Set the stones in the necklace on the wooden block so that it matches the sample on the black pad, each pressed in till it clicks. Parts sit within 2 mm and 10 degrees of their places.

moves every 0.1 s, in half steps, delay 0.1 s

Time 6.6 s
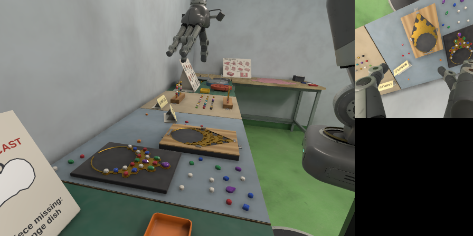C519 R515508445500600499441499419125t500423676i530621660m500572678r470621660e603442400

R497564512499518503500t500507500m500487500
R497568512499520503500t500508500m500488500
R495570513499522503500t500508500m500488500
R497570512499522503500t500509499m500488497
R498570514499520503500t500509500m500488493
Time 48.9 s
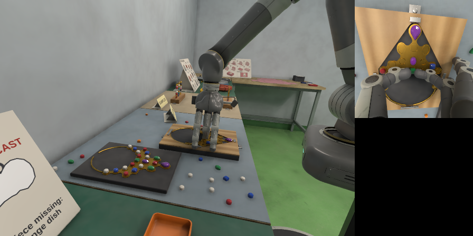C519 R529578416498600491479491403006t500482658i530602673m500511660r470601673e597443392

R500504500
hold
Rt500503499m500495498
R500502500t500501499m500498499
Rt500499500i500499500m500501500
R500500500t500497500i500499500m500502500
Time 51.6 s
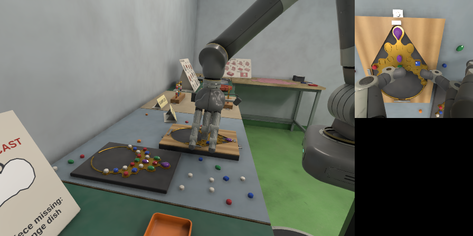C519 R528573402499600499472499404030t500470659i530625657m500524660r470623658e602441385

R490500367495524503500t500503499
R491500363495524503500r500502498
R491502365492522502500
R493512377493520503500
R494522399495518503500
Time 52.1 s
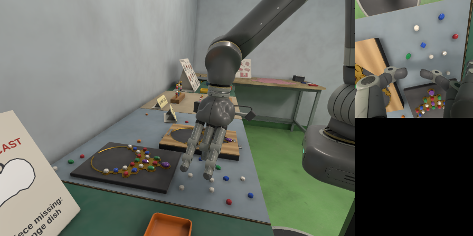C519 R526574369497600495453494412028t500473658i530625657m500524660r470623659e603440379

R496524435496510502500
R496520473496504502500
R500512496r500503497
hold
hold
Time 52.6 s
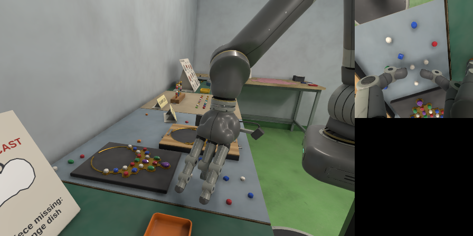C519 R526579357495600493447491416028t500473658i530625657m500524660r470623659e599442374

hold
R498510501t500504500m500496500r500502498
R498518501t500505500m500495500e487506491
R498522501m500495500
R500520500t500504500m500495500
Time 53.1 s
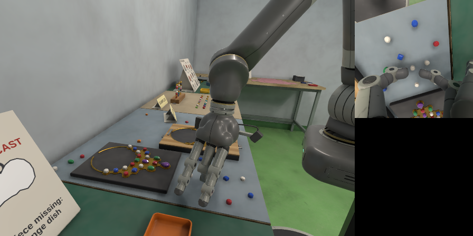C519 R525581357495600493447491416021t500476658i530625657m500521660r470622660e598442374

R501514502t500503500m500495500
R500508500t500503500m500495500
R500504500t500504499m500495500
Rt500504499m500495500
Rt500504500m500495500
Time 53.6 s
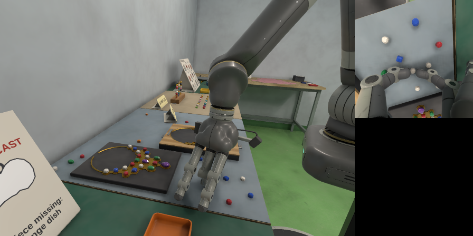C519 R525584357495600493447491415008t500481658i530625657m500513660r470621660e596443373

Rt500504500m500495500
Rt500500499i500499501m500498498
Rt500501498i500494505m500495497r500499500
R501500502i500493506r500496504
R502488513500504500500t500504498i500492506m500495497r500494505
R505476529500510500500i500492506m500495498r500495504
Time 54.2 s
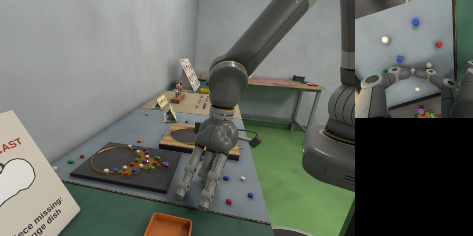C519 R525584357495600493447491415006t500482658i530620661m500511660r470618663e596443373

R511464557500518500500i500492506r500495503
R516458581500524500500i500492505r500496503
R518462600500530500500i500492505
R519472610499534498500i500492505r500495503
R521486614501536497500i500493504r500499501
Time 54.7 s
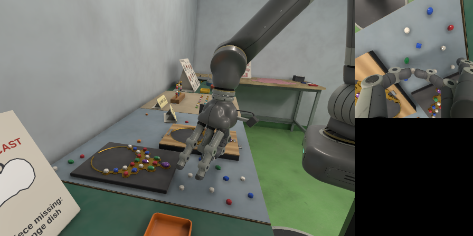C519 R528575375493600493432491427006t500482658i530608669m500511660r470612667e606439379

R522496613502536499500i500494503r500499500
R522500613502536499500i500496502r500498501
R520500612502536499500
R518500604502532499500r500496502
R516500590502528499500r500496502
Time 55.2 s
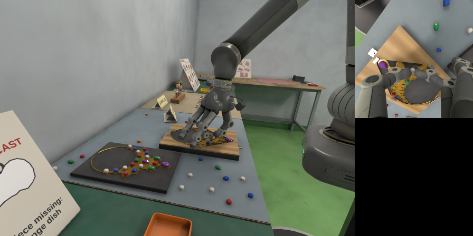C519 R533573406492600495411491455006t500482658i530600673m500511660r470608670e609439385

R512502563500520500500
R507504539500512500500r500496502
R504504518
R500504504
R499502498502500499500
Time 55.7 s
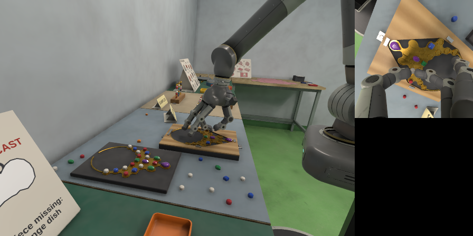C519 R536573422492600496405491470005t500482658i530600674m500511660r470602673e606439388

hold
R500500500
hold
R500502500
R501510502501500502500
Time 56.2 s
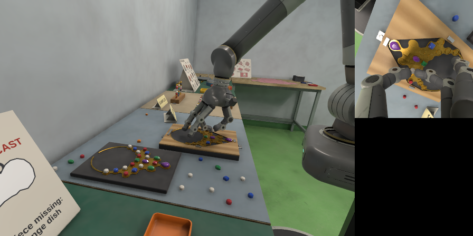C519 R536574422492600497405492470005t500482658i530600674m500511660r470601673e606439388

R503518501
R503520501
R502516499
R500512500
R500508500
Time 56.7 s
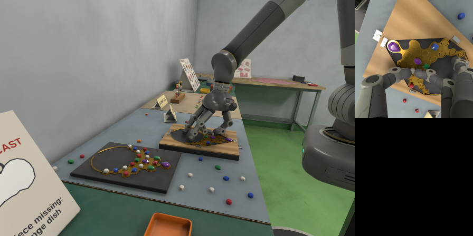C519 R536578422491600497405491470005t500482658i530600674m500511660r470601673e604440389

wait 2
Rt500502499m500497498
R500500500t500501500m500499500
R500498500t500498500m500501500
Rt500497500m500503500
R497492499501500497500t500496500m500504500
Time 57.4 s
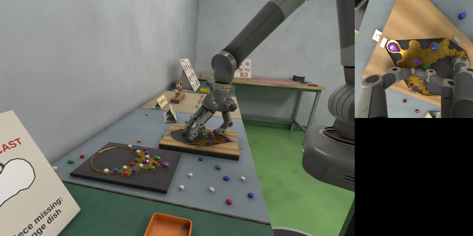C519 R536578422491600498405491470007t500482658i530600674m500512661r470601673e603440389

R492488497502500495500t500498500i500502499m500504500r500502499
R485490496503500492500t500501500i500513493m500504500r500512493e481504489
R480494494503500488500t500501500i500516490r500516490
R484504494502500490500i500516489m500501500r500516489
R495516498502500495500i500512490r500512491
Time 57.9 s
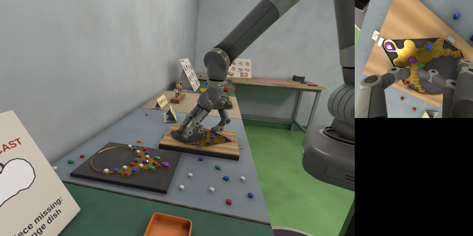C519 R533576421499600500405498470014t500480658i530613666m500517660r470614666e600441387

R500520500i500509493r500508493
R498524501r500504496
R500524500r500501499
R500522500t500500503m500501502r500505496
Rt500500504r500505496
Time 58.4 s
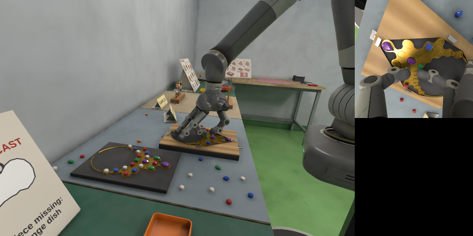C519 R532578421500600500405500470013t500481655i530624658m500517658r470620661e597442386

Rm500501503r500503497
R500520500t500493505m500508503
R500512500t500490505i500500499m500511503r500501499
R500500500t500488505i500501499m500512503r500504496
R500486500t500488506m500512504
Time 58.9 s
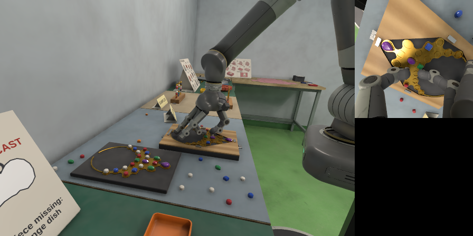C519 R532578421500600500405500470018t500479656i530623658m500521659r470621660e597442386

R503474496t500490505m500509503
R502476477499498503500t500497501m500499500
R498488450499496503500t500503497m500496498
R497496413500492504500m500495498
R498498384498488505500t500504498
